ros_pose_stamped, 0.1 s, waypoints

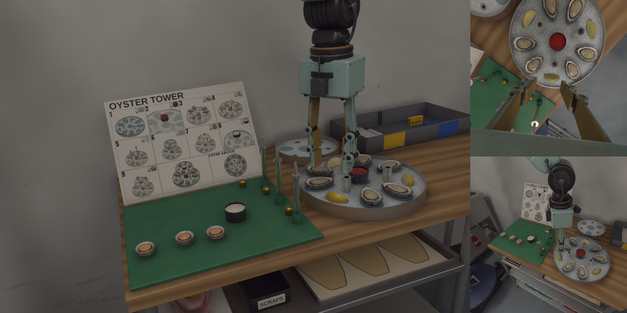R 843 339 132, 1 0 -100, 50 -86 0, 68. Base. Camera 400 -396 505, 25 89 -38, 95 -31 -9
pose: {position: {x: 0.8432, y: 0.3393, z: 0.1320}, orientation: {x: 0.966, y: 0.260, z: 0.003, w: 0.000}}
gripper: {position: 0.0676}
base: {forward: 0.0000, left: 0.0000, turn_left: 0.000}

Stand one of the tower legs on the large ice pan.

pose: {position: {x: 0.8286, y: 0.3478, z: 0.1664}, orientation: {x: 0.966, y: 0.260, z: -0.002, w: 0.002}}
base: {forward: 0.0002, left: 0.0001, turn_left: 0.000}
